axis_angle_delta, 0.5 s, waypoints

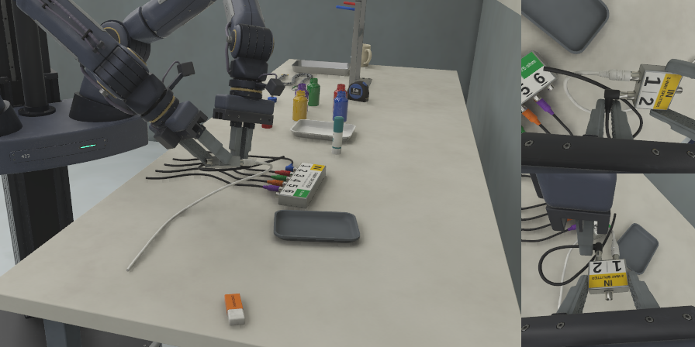R 581 175 129, 24 66 -72, 93 5 37, 54. L 552 243 104, 17 -23 -96, -4 -97 22, 9. Camera 1427 -300 483, -77 52 -37, 56 83 2

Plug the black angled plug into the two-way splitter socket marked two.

right position: -0.1 0.3 0.0; rotation: 0.98 -0.18 0.05 0.7; gripper: 4.4
left position: 0.0 -0.6 0.1; rotation: -0.67 -0.28 -0.68 1.2; gripper: 0.0
